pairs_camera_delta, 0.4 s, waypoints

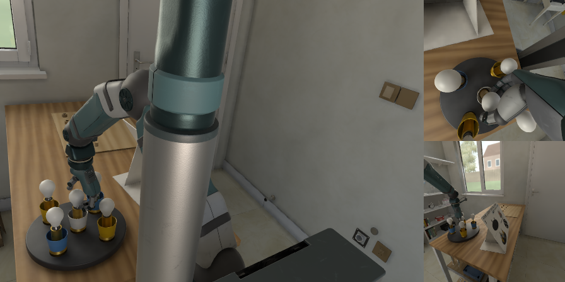R -410 168 971, -65 52 55, 63 78 1, 53, tips 15 13 124, 21 81 125, 4 81 125. Base. Camera 796, 14 -88 -44

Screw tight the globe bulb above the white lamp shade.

position x=-1 y=-2 z=+2 rotation rx=+6.6 ry=-41.2 rz=-20.7 grip=+1 thumb thumb_x=+0 thumb_y=+0 thumb_z=+0 index index_x=+0 index_y=+0 index_z=+0 middle middle_x=+0 middle_y=+1 middle_z=+0
